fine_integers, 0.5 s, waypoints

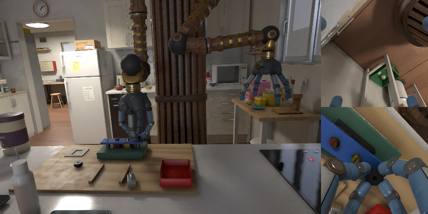R 538 -224 946, 0 0 -100, 13 99 0, 25, tips 0 -22 178, 22 0 177, 0 22 178, -22 0 177. L 338 381 1044, 0 0 -100, 0 -100 0, 195, tips 0 110 179, 110 0 179, 0 -110 179, -110 0 179. Camera 1289 -91 1231, -97 -4 -22, -3 100 -5
53778,-22448,94603,2045,31343,9,2469,0,-2189,17850,2248,-27,17738,23,2240,17813,-2225,39,17745,33826,38134,104362,-31396,4,35,19540,0,10971,17885,10982,0,17879,-1,-10981,17880,-10983,0,17879

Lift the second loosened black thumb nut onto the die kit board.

53803,-22445,94717,-12151,29024,32,950,0,-1119,17337,880,-26,17031,23,653,17000,-842,7,16968,33810,38145,104365,-31401,4,18,19540,0,10971,17885,10982,0,17879,-1,-10982,17879,-10983,0,17879
